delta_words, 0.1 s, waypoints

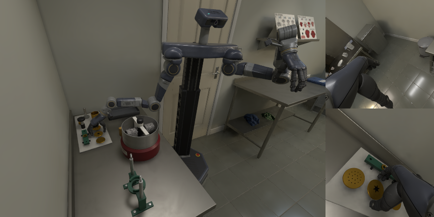R -427 698 862, -2 100 0, -90 -2 -44, 65, tips 15 7 125, 24 87 126, 6 87 125, -10 40 66, -22 39 59. L 579 236 688, 0 100 0, -12 0 99, 96, tips 15 12 123, 21 -106 124, 4 -106 125, -13 -107 122, -28 -104 102. Base. Camera 734, 2 49 87, 100 -4 0

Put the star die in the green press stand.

R down 7 tipaway 0t500500500i500500500m500501500r500500500l500500500 L right 0 tipaway 0 B500500500
